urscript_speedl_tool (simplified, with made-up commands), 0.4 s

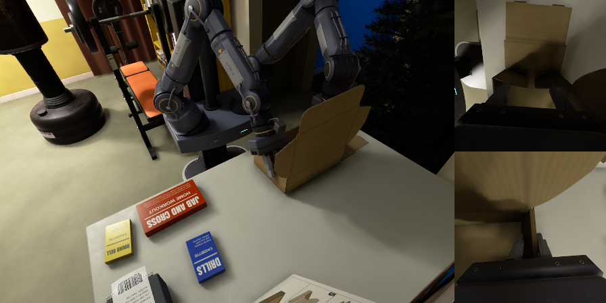R 103 560 480, 21 83 -52, -85 -10 -51, 26. L 280 528 616, -2 100 1, 51 2 -86, 82. Base. Camera 611, -6 69 72, 100 9 0

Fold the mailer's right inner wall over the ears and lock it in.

right: speedl(in_tool([0.010, 0.001, -0.012, 0.00, 0.01, 0.00]), a=5)
right: rq_move(206)
left: speedl(in_tool([0.000, 0.000, 0.000, 0.00, 0.00, 0.00]), a=5)
left: rq_move(60)
set_base([0.000, 0.000, 0.000])
